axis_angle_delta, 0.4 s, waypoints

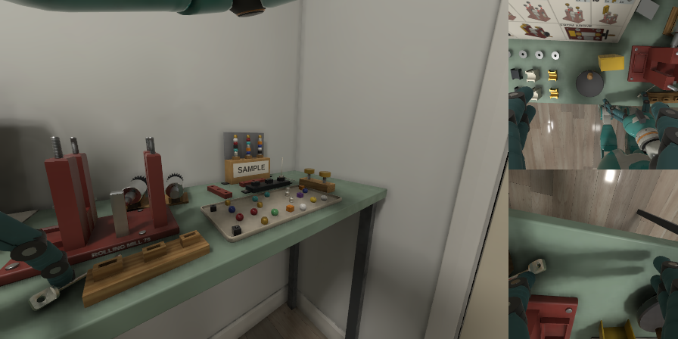R 396 100 807, 21 14 -97, -28 96 7, 126, tips 0 -75 145, 12 74 147, -12 74 147. L 509 225 1079, 0 0 -100, 0 -100 0, 126, tips 0 75 145, 12 -74 147, -12 -74 147. Base. Head -34 10. Camera 170 -52 943, 81 -55 -18, -56 -83 0

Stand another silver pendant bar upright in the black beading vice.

right position: 0.1 -0.1 1.4; rotation: 0.99 0.07 -0.14 0.1; thumb: 0.0 0.0 0.0; index: 0.0 0.0 0.0; middle: 0.0 0.0 0.0
left position: 0.0 0.0 0.0
base: 0.0 0.0 0.0
